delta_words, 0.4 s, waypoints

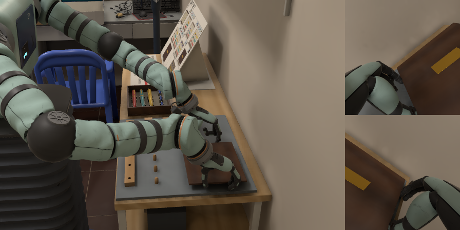R 114 629 782, -1 99 17, 100 2 -5, 49, tips 9 9 104, 18 70 105, 5 71 106. L 99 629 973, 2 99 -16, -99 0 -12, 33, tips 8 -8 104, 11 -71 105, 5 -37 62. Base. Camera 661, 0 48 88, 100 0 0

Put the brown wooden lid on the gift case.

R left 1 up 1 away 7 tipaway 0 open 3t509497501i502500500m500500500 L up 1 near 7 tipaway 0 close 1t509499501i502500500m500500500
